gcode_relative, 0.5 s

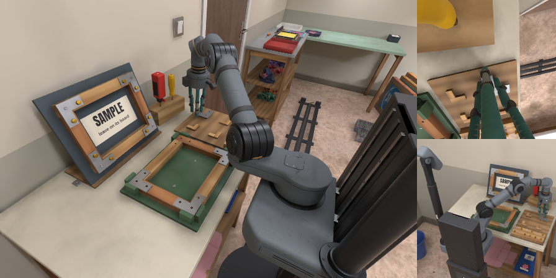R 567 -330 23, 0 0 -100, 51 -86 0, 36. Base. Camera 124 487 582, 32 -72 -62, -89 -46 7

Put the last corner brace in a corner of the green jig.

G91 G1 X-0.4 Y1.6 Z20.3 A0.0 B0.0 C-1.0 S29.9
